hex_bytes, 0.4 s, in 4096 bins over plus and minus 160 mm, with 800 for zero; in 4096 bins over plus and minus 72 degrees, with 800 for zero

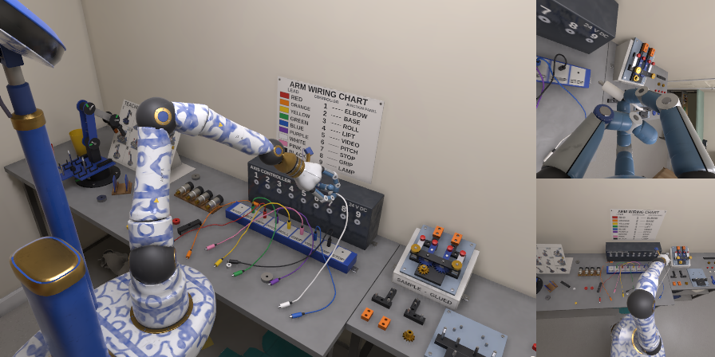R 205 717 1070, 76 63 15, 49 -41 -77, 14, tips 0 28 101, 8 1 142, -9 1 143. Base. Camera 1841, 0 53 85, 100 -1 0

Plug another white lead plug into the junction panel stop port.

77D653B7F7D294243FFFF800800800800800800800800800800800800
